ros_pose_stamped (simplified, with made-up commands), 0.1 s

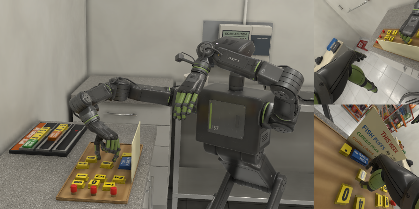R 549 -260 43, 17 7 -98, -34 94 1, 27, tips 15 17 124, 15 75 125, 6 44 74, -10 40 66, -21 39 59. L 427 -8 238, 0 0 -100, -100 0 0, 96, tips 15 12 123, 21 -106 124, 4 -106 125, -13 -107 122, -28 -104 102. Base. Camera 1713 714 671, -81 -53 -27, -55 83 3
right_pose: {position: {x: 0.5494, y: -0.2602, z: 0.0429}, orientation: {x: -0.171, y: 0.981, z: 0.022, w: 0.090}}
right_gripper: {position: 0.0271}
right_thumb: {thumb_x: 0.0151, thumb_y: 0.0173, thumb_z: 0.1243}
right_index: {index_x: 0.0152, index_y: 0.0754, index_z: 0.1253}
right_middle: {middle_x: 0.0061, middle_y: 0.0435, middle_z: 0.0738}
right_ring: {ring_x: -0.0099, ring_y: 0.0400, ring_z: 0.0657}
right_little: {little_x: -0.0211, little_y: 0.0386, little_z: 0.0594}
left_pose: {position: {x: 0.4269, y: -0.0084, z: 0.2376}, orientation: {x: 0.707, y: -0.707, z: -0.001, w: 0.000}}
left_gripper: {position: 0.0960}
left_thumb: {thumb_x: 0.0151, thumb_y: 0.0120, thumb_z: 0.1231}
left_index: {index_x: 0.0211, index_y: -0.1057, index_z: 0.1242}
left_middle: {middle_x: 0.0040, middle_y: -0.1062, middle_z: 0.1253}
left_ring: {ring_x: -0.0125, ring_y: -0.1069, ring_z: 0.1215}
left_little: {little_x: -0.0281, little_y: -0.1044, little_z: 0.1022}
base: {forward: 0.0000, left: 0.0000, turn_left: 0.000}

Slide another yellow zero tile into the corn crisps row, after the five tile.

right_pose: {position: {x: 0.5489, y: -0.2598, z: 0.0385}, orientation: {x: -0.171, y: 0.981, z: 0.019, w: 0.094}}
right_gripper: {position: 0.0275}
right_thumb: {thumb_x: 0.0152, thumb_y: 0.0172, thumb_z: 0.1243}
right_index: {index_x: 0.0156, index_y: 0.0752, index_z: 0.1253}
right_middle: {middle_x: 0.0059, middle_y: 0.0437, middle_z: 0.0738}
right_ring: {ring_x: -0.0099, ring_y: 0.0401, ring_z: 0.0659}
right_little: {little_x: -0.0208, little_y: 0.0387, little_z: 0.0594}
left_pose: {position: {x: 0.4267, y: -0.0087, z: 0.2376}, orientation: {x: 0.707, y: -0.707, z: -0.001, w: 0.000}}
base: {forward: 0.0001, left: 0.0001, turn_left: 0.000}
